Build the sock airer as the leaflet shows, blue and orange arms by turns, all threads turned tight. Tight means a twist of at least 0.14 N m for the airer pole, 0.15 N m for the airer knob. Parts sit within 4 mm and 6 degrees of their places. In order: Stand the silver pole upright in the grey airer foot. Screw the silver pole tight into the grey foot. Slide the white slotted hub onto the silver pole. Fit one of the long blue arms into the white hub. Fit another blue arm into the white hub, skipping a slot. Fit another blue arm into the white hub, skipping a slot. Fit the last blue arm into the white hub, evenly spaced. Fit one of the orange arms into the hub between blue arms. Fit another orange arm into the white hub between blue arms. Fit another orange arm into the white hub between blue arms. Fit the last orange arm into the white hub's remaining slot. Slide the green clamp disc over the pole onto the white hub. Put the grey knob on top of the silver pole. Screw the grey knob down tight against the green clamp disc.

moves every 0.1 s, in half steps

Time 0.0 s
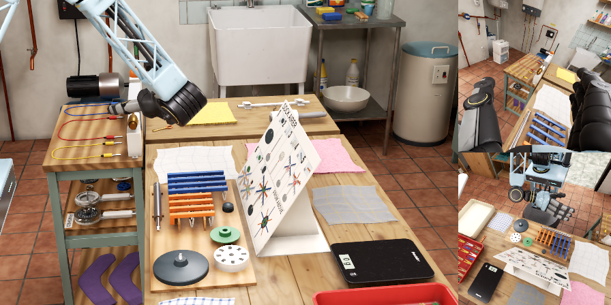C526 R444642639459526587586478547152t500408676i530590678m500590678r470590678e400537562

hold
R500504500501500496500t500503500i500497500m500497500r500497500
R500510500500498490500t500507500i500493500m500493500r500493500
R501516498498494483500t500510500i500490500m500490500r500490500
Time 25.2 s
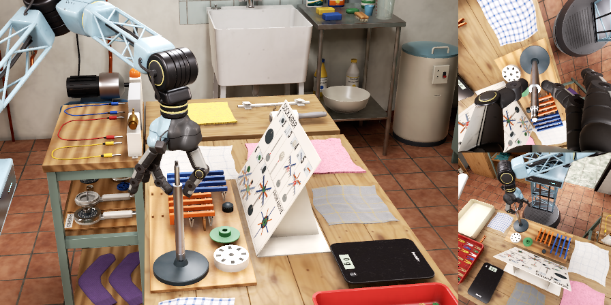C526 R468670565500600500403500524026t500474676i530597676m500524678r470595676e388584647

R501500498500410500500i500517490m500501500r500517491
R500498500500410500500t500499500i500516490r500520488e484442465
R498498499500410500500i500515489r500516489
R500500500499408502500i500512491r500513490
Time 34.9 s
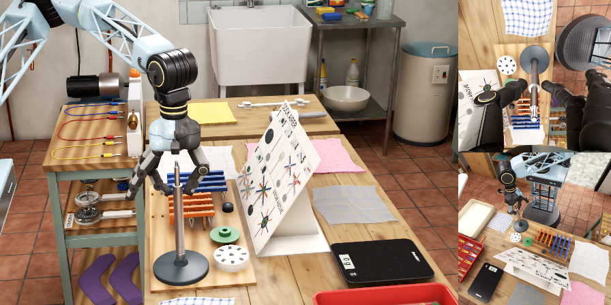C526 R468671565500600500401500489027t500474676i530607670m500524678r470607670e386577643

R500498497500408500500i500515489r500514490
R500500500499408502500i500512490r500510491
R500500500500406500500i500509493r500511491
R500498500500406500500i500505496r500508493e486442450
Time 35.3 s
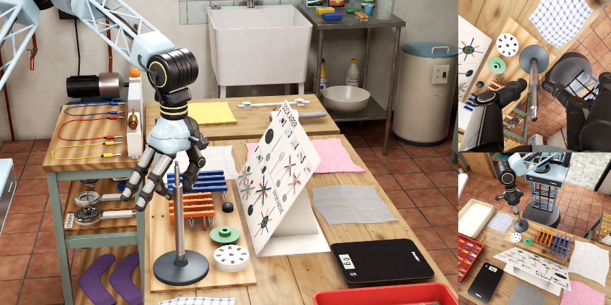C526 R468671565499600500431500428028t500473676i530622659m500525678r470619662e383564634

R501498498500404500500r500505496
R503500500500404500500r500503497
R500498500500404500500i500500499e487446439
R498498499500402500500
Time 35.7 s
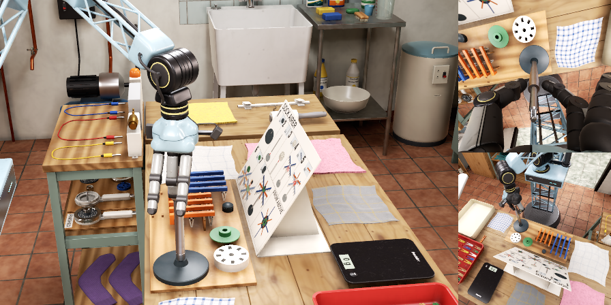C526 R469671565499600500496500400029t500473676i530623659m500525678r470624658e381552621

R499500502500400500500i500503497
R501500498500400500500i500503497e492454430
R500498500500400500500i500503497
R499498502500400500500i500503497
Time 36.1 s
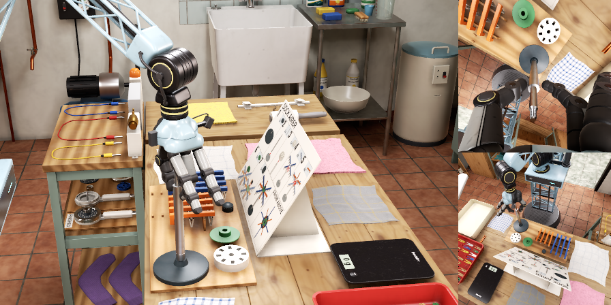C526 R469671565499600500566500425029t500473676i530620661m500525678r470625657e379541606

R500500500500400500500i500503497e497466436
R500500500500402500500i500503497
R500500503500402500500
R500500500500404500500i500503497e501480450
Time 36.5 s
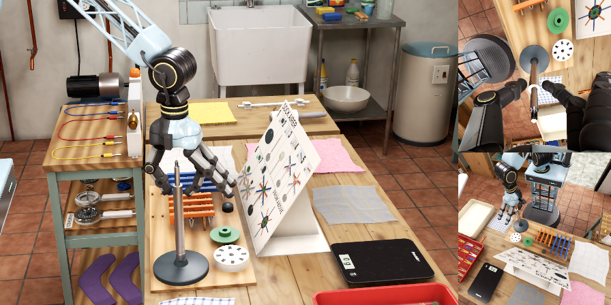C526 R469671566500600500599500490029t500473676i530618663m500525678r470625657e378535592

R500500497500404500500i500507494
R500500500500404500500i500507494
R498498499502406501500e501490463
R498498499502408501500
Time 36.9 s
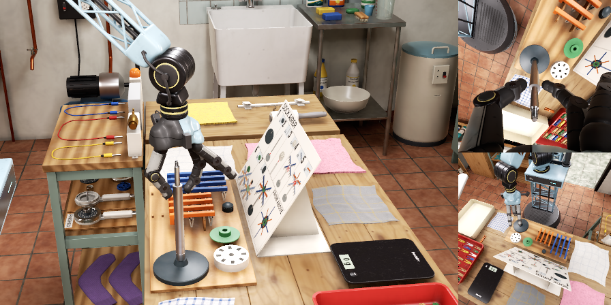C526 R469671565500600500582500558029t500473676i530624658m500525678r470625657e379532582

R500500503500408500500
R500500500500408500500
R498500499500408500500
R500500500500410500500e500496480
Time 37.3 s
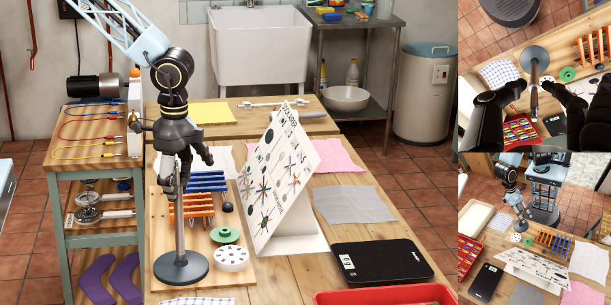C526 R469671566500600500526500597029t500473676i530625657m500525678r470625657e379530575

R497500500500412500500
R499502502500412500500
R498500499500412500500
R500500497500416500500
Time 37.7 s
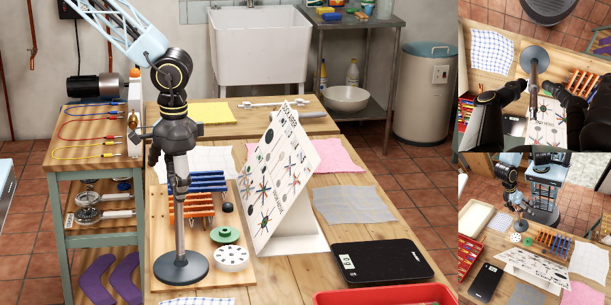C526 R468671566500600500460500592029t500473676i530625657m500525678r470625657e379529571

R500500500500428500500
R500500500502446501500e502500494
R500500500502472501500
R500500500500492500500
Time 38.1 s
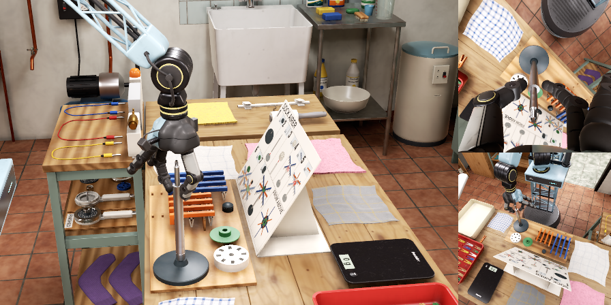C526 R468671566499600500427499569029t500473676i530625657m500525678r470625657e379529568

hold
hold
Rt500502500m500498500
R503500500t500505500m500496500
Rm500496500
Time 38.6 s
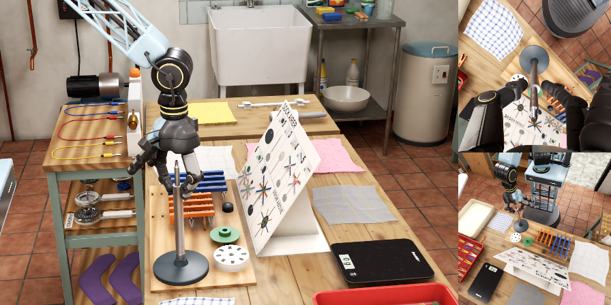C526 R469671565500600500427500569024t500475676i530625657m500523678r470625657e379529569

Rt500505500m500496500
Rt500505500m500496500
Rt500499500m500496500
Rt500504499m500494498
Rt500514495i500497503m500480492r500494505
Rt500524490i500493506m500467483r500493506
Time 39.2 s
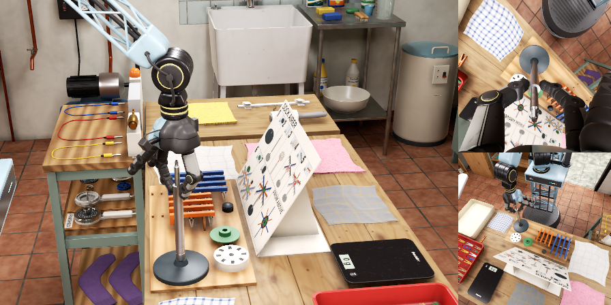C526 R469671566500600500427500569016t500479676i530623658m500518678r470622659e380529569

R500500500500504500500t500526488i500491508m500463480r500493506
R500500500500524500500t500526488i500492507m500462480r500492506
R499498502500546500500i500492506m500463480r500492506
R499498502498568499500i500492505r500492506
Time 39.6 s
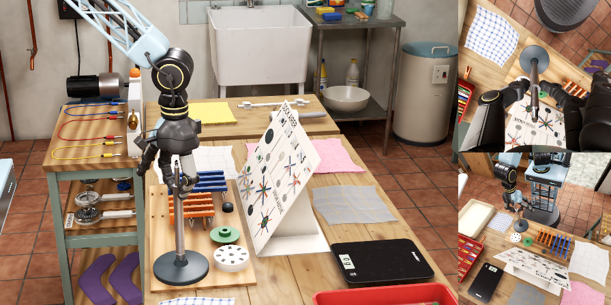C526 R469671566500600500446500584015t500480675i530613667m500518677r470613666e380529569

R500498500498582499500i500494504r500492505
R500498500500588500500i500493504r500492505e497504523
R502498501500588500500i500492505r500492505
R502498501500590500500r500492505
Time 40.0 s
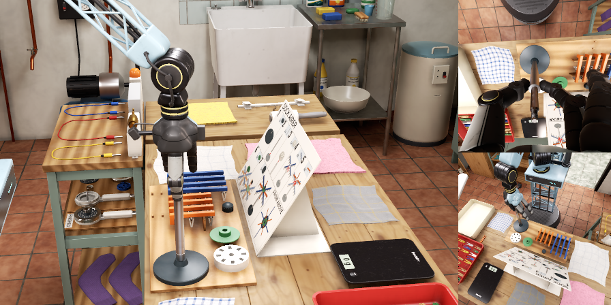C526 R469671566500600500508500600015t500480675i530604672m500518677r470604672e379530574

R500500500500592500500i500494503
R502500501498592499500e498506532
R502498501498592499500
R502498501500592500500i500497501
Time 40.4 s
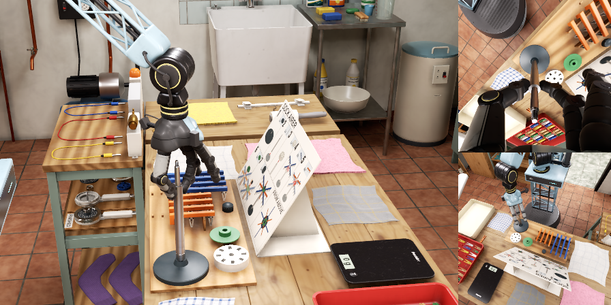C526 R469671566500600500570500572015t500480675i530599674m500518677r470599675e379531580

R501500498500592500500i500496502r500500499e499510537
R503500500498594499500
R503500500498596499500i500497501r500499500e498514547
R501500498501598498500r500496501
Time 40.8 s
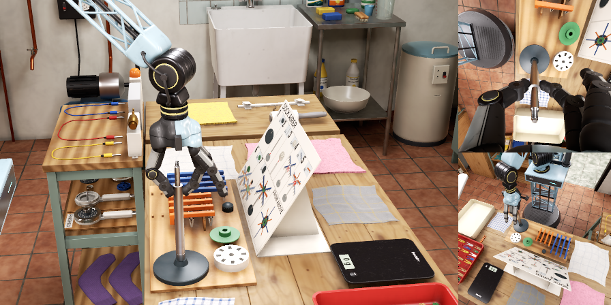C526 R469671565500600500600500509015t500480675i530595676m500518677r470598675e379534588

R501500498501598498500e501520554
R501500498500598500500
R503500500500600500500
R502500497500600500500e504534567
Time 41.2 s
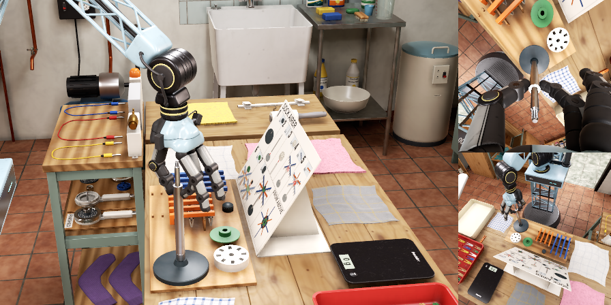C526 R469671565500600500579500439015t500480675i530594676m500518677r470594676e379538600

R501500498500600500500
R501500498500602500500e505544575
R502500497500602500500
R501500498500600500500
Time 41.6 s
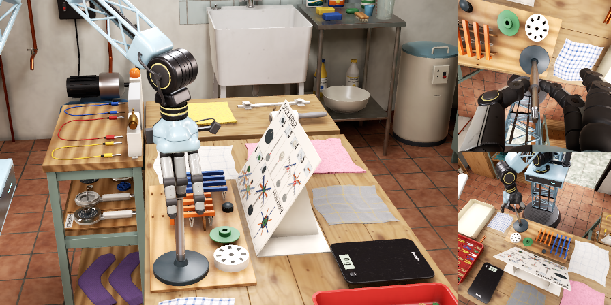C526 R469671565500600500524500403015t500480675i530594676m500518677r470594676e380547615

R501500498500600500500e510556571
R500500497500598500500
R501500498500596500500
R500500497500596500500e514564562
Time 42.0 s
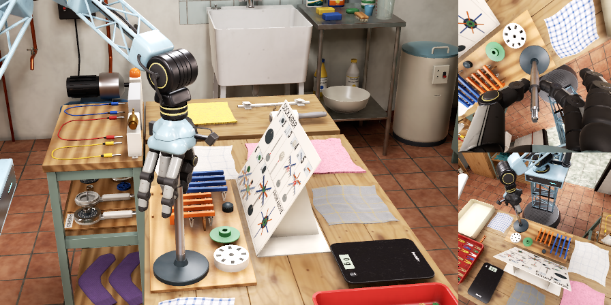C526 R468671565500600500445500416015t500480675i530594676m500518677r470594676e382559629

R500502497500596500500
R500502500500596500500
R500502497501594498500e517562546
R500502500501592498500
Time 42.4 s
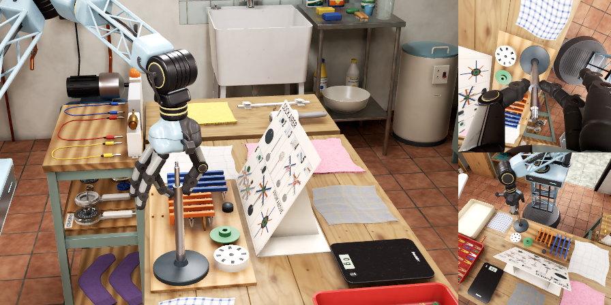C526 R468671566500600500404500472015t500480675i530594676m500518677r470594676e385573641

R500502500500590500500
R501502498500580500500e516556531
R500502500500568500500
R500502500500548500500
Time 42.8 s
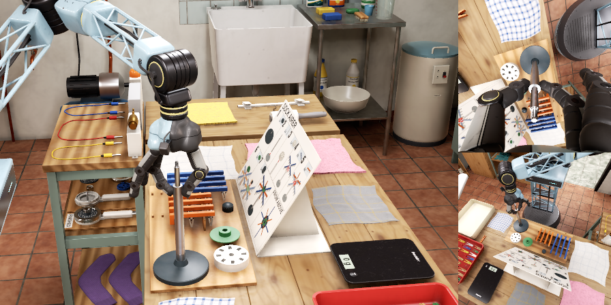C526 R468671566500600499404500527015t500480675i530594676m500518677r470594676e388584648

hold
hold
hold
R498502499501502498500t500513495m500480492
Rt500499500m500499500
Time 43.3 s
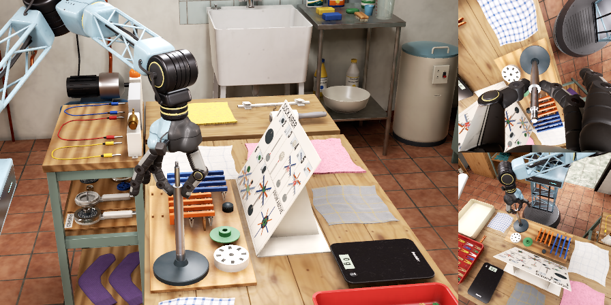C526 R468671566500600500405500532015t500480675i530594676m500518677r470594676e388585648

Rm500501500
R501502498500500500500
Rt500500499
R500500500t500499500i500502499m500501500r500502499
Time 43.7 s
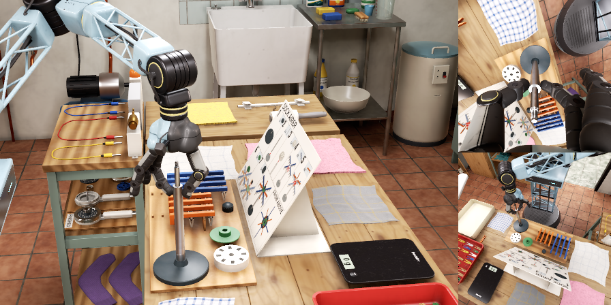C526 R469671566500600500405500532019t500478676i530594676m500521678r470594676e388585648

R500488500t500495500i500504498m500504500r500504498
R500472500t500490500i500515492m500509500r500514493e496496499
R498448499t500487500i500520488m500512500r500522488
R498428499500498500500t500487500i500520488m500512500r500520488
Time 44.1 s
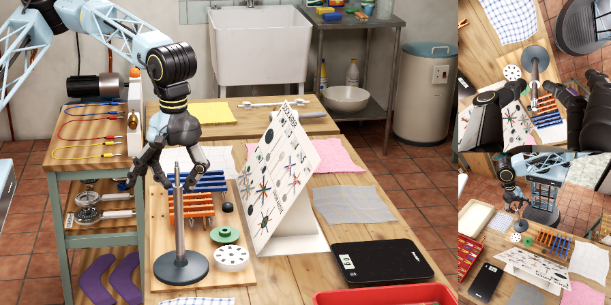C526 R469666566500600500405500532034t500470676i530607670m500528678r470607670e387584648

R500410500501490498500t500488500i500516489m500512500r500515489
R502398501505478497500t500488500i500510492m500511500r500509492e472442471
R504388501508460493500t500488500i500505495m500512500e466424456
R514386501509444489500t500488500i500503497m500512500r500504497
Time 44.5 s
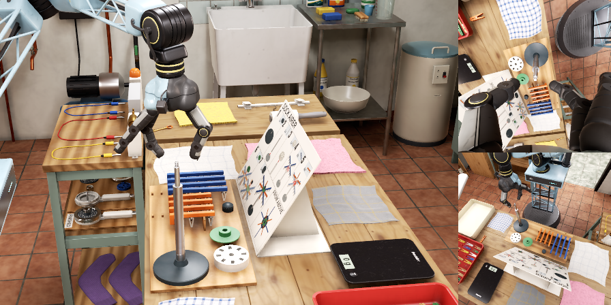C526 R469644566503600503401503516061t500457676i530622659m500542678r470622659e381571641

R543404506510432485500t500488500m500512500
R577434512509426482500t500487500m500512500r500501499
R596478514508424481500t500487500m500512500
R594514516507424475500t500489500m500510500e536456429
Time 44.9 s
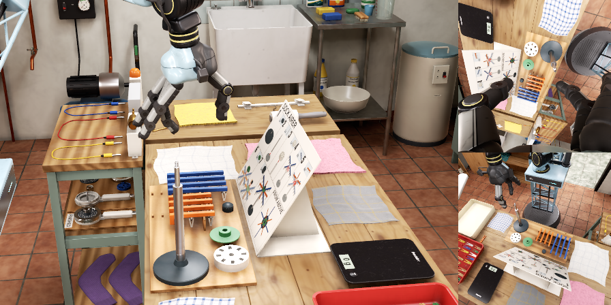C526 R481630568510599512405513470086t500445676i530624657m500554678r470624657e380554624

R574548513507428472500e531468441
R555570508504432472500e526476447
R536580503501438473500t500498500e522480453
R522580502499442472500e517482460
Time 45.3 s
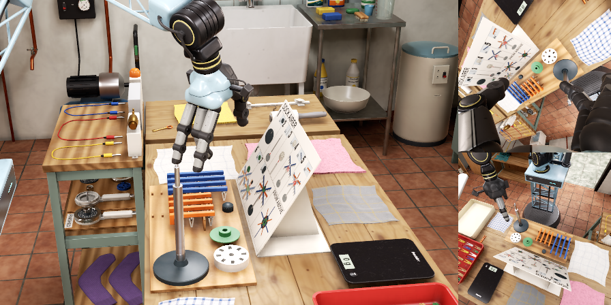C526 R496642570519595524443531424102t500436676i530624657m500562678r470624657e387549612

R512580501499446472500e518484461
R507578498498450473500e518480451
R504576495498454473500e520480449
R501576496495456473500
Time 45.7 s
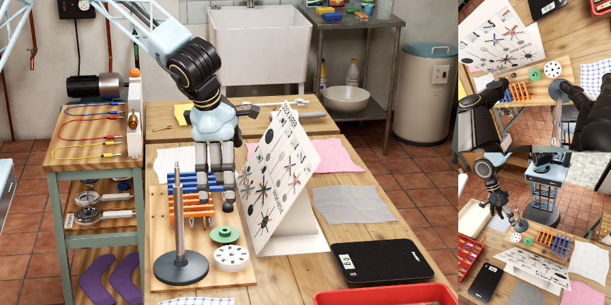C526 R499658571527590533483538409102t500436676i530624657m500562678r470624657e392545602

R498576499494456472500
R498578499495458473500
R497576495495460473500e543516481
R497578495493460474500e547522489
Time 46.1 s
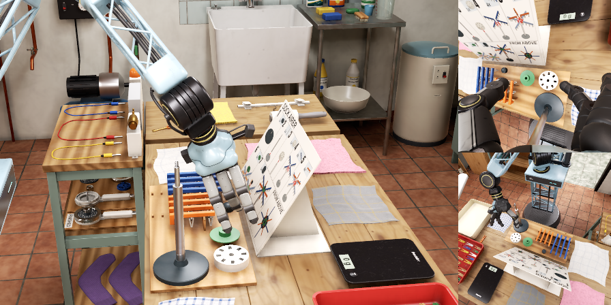C526 R499673571533586540521534409103t500436676i530624657m500562678r470625657e400546596

R494578498493460474500e553528491
R495578496494462472500e556534493
R497580495494464472500e561542497
R497582498492464471500e564548500
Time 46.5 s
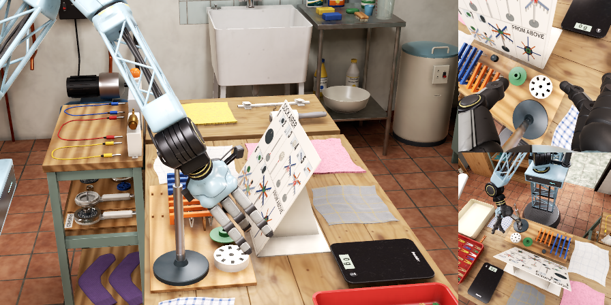C526 R499690571537581546553522418103t500436676i530624657m500562678r470625657e412553594

R498588496491464470500e572558503
R498594496491466470500e576570504
R497582498493472477500e565560492
R497560498495482483500e547542486
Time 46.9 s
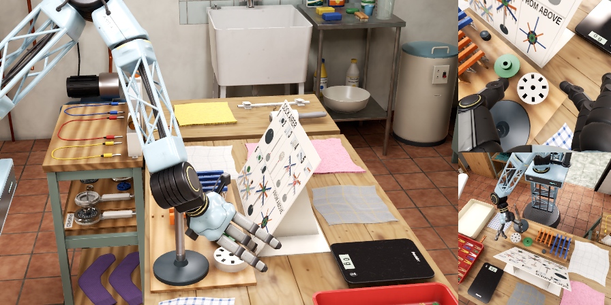C526 R499708571541576551575504434103t500436676i530624657m500562678r470625657e427566594

R498532496497492490500
hold
hold
hold
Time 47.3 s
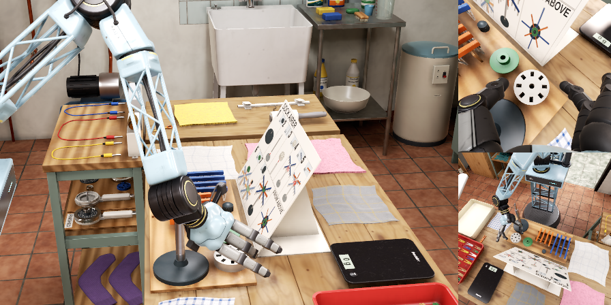C526 R499712570543574551577500437103t500436676i530624657m500562678r470625657e430569593

R498508503
R497516508
R497526508500498500500
R498532506
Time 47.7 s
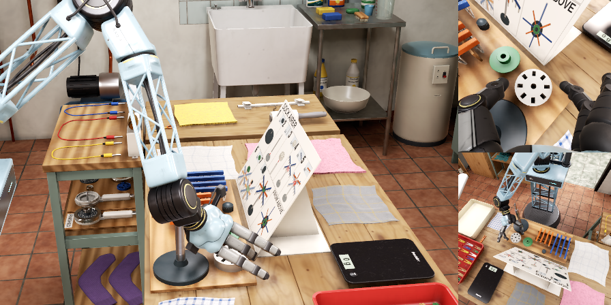C526 R498715571542574552578500437103t500436676i530624657m500562678r470625657e431571594

R499534502
R499528502
R500516500
R500510500
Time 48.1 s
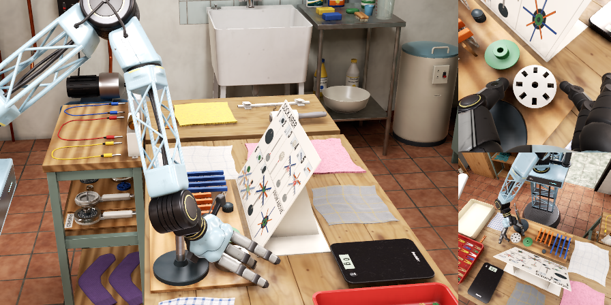C526 R498721572542574552578500437103t500436676i530624657m500562678r470625657e435576594

hold
hold
hold
Rt500504500m500496500
Rt500508500m500493500
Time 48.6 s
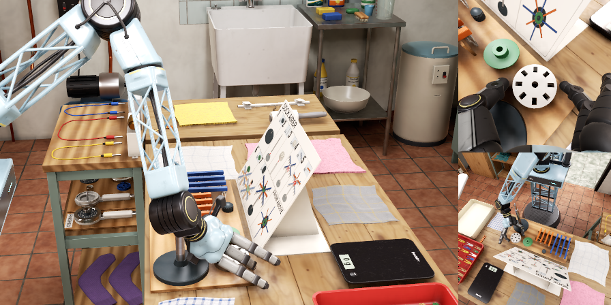C526 R498721572542574552578500437100t500437676i530624657m500561678r470625657e435576594

Rt500511500m500490500
Rt500510500m500489500
Rm500489500
Rt500505500m500495500
Rt500497500m500495500r500499501
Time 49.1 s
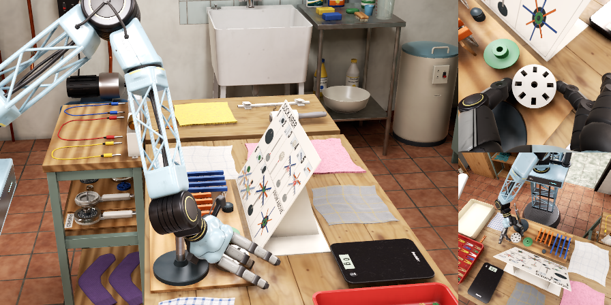C526 R498721572542574552578500437082t500445676i530624657m500551678r470625657e435576594

Rt500505500i500495505m500483498r500496504
Rt500514499i500493506m500472495r500493506
Rt500518499i500493506m500471495r500492506
R498494499t500523497i500492506m500469493r500492506
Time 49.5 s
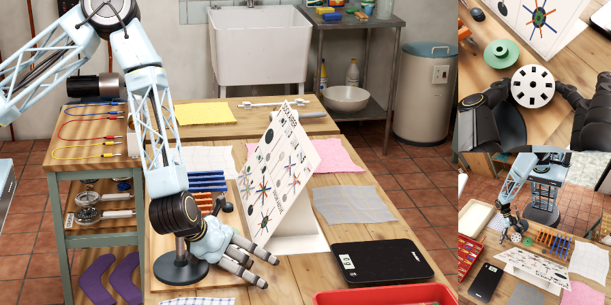C526 R498721572542574552578500437079t500444676i530618662m500547678r470619662e435576594

R498486499i500492506m500469494r500492506
R500462503i500492506r500492505e478474503
R504434508500496500500t500521498i500492505r500492505e460452502
R508406516499490502500i500492505m500468493r500492505e444434494
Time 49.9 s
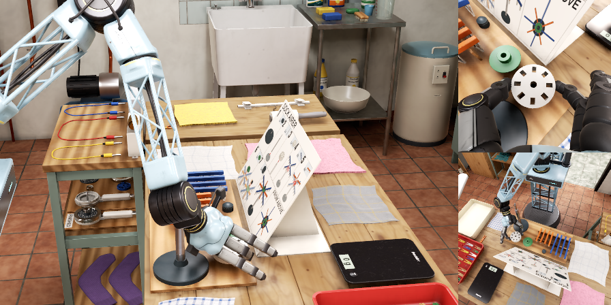C526 R498714573542574552578500438079t500445676i530610669m500548678r470609668e430570594

R511388521499486502500i500493504r500492505e432424490
R512378530499482502500i500493504r500492505e427426489
R514376531499478502500i500494503r500491504e430432485
R512374530499476502500e435442482
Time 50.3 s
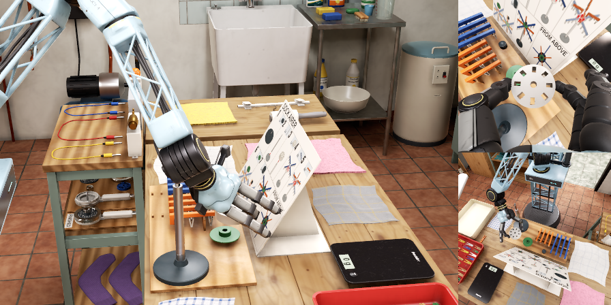C526 R500689578534575556586500448079t500445676i530601674m500548678r470600674e415555592

R509374527500474500500i500496502r500495502e439448480
R497376526500474500500i500496502e442452477
R484378523502474501500e440452473
R459388513503474500500e433450465
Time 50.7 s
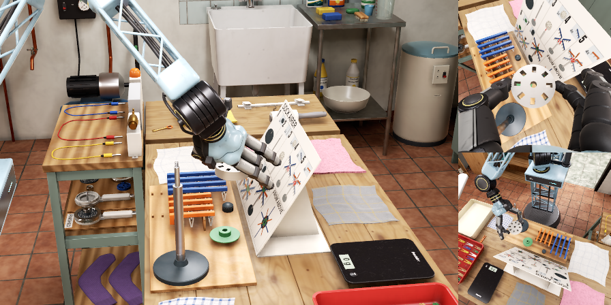C526 R500666583524576560593500463079t500445676i530597675m500548678r470595676e401543587

R429404503503474500500e424448458
R408428491503478500500e420448452
R397458482503480500500e424454448
R406482480502484501500e440466453
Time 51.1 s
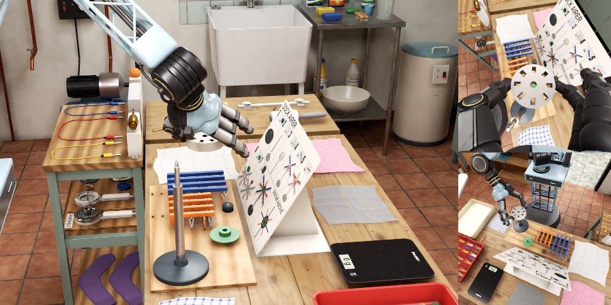C526 R481647582514575565598499481079t500445676i530596676m500547678r470595676e384532577

R432494482503490502500e460480466
R463500492502494501500
R486502499
R497502500
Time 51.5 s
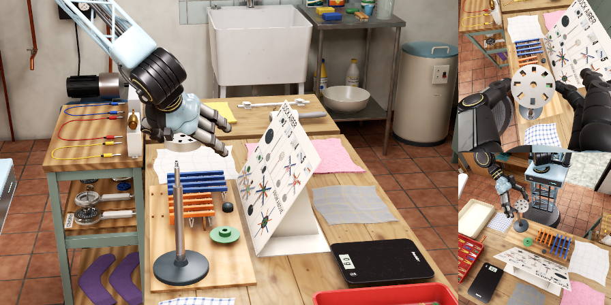C526 R472646580510574566599499485079t500445676i530596676m500547678r470595676e377529572

hold
hold
R499500492
R496500482
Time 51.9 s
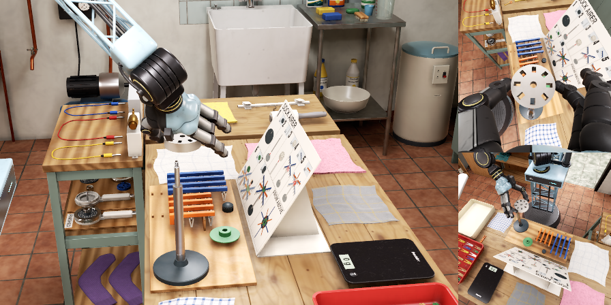C526 R472646579510574566599500486079t500445676i530596676m500547678r470595676e378529572

R494502465
R493504451
R490504441
R490504441
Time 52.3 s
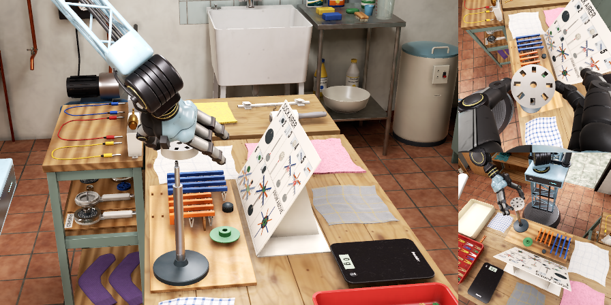C526 R470647570510574566599500485079t500445676i530596676m500547678r470595676e380529570

R494508459
R498514480e521508509
R499516494
R498514499
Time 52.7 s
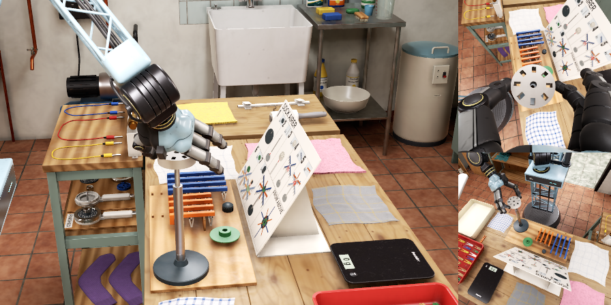C526 R469649564510574566599500486079t500445676i530596676m500547678r470595676e384531570

R500510497
R500506500
hold
hold
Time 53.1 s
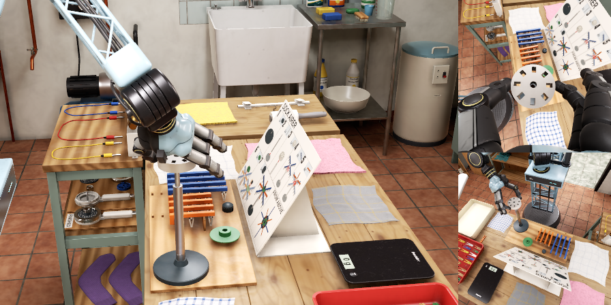C526 R469651564510574566599500486079t500445676i530596676m500547678r470595676e385531571

hold
R498502499
R498504499
R498508499
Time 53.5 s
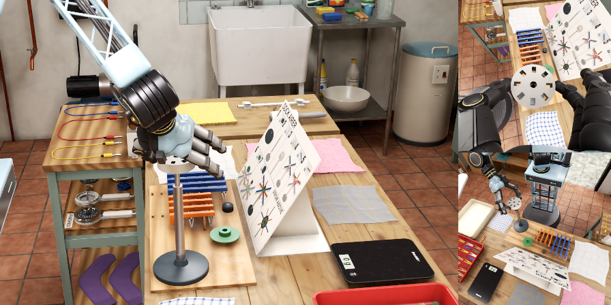C526 R469652564510574566599500486079t500445676i530596676m500547678r470595676e386531571

R500512500
R500520500
R500526500
R500532500
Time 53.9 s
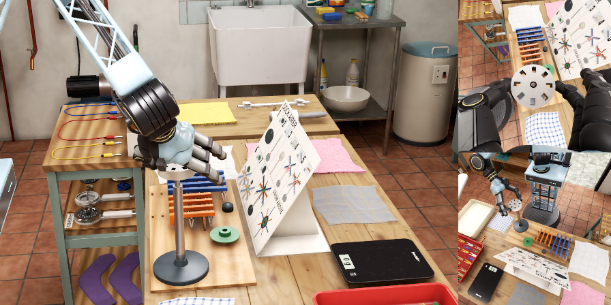C526 R469656564510574566599500486079t500445676i530596676m500547678r470595676e389533572

R498534499
R498534499
R500532500e526516515
R500522500
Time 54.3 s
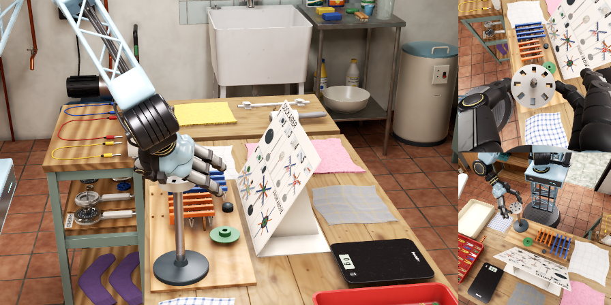C526 R469663564510574566599500486079t500445676i530596676m500547678r470595676e395536574

R500512500
hold
hold
hold
